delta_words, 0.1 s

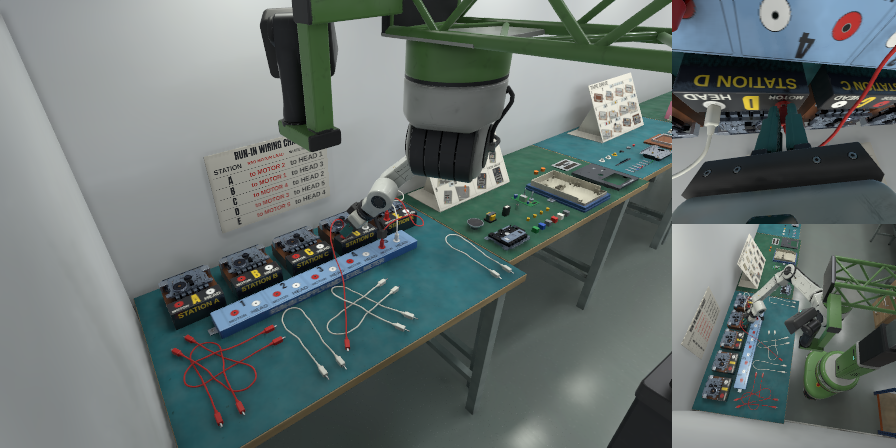R -4 727 1104, -49 79 37, -61 0 -80, 12. Base. Camera 812, -3 53 85, 100 5 0

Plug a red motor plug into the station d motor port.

R left 2 down 10 away 1 tipnear 1 tipright 1 close 12 B500500500
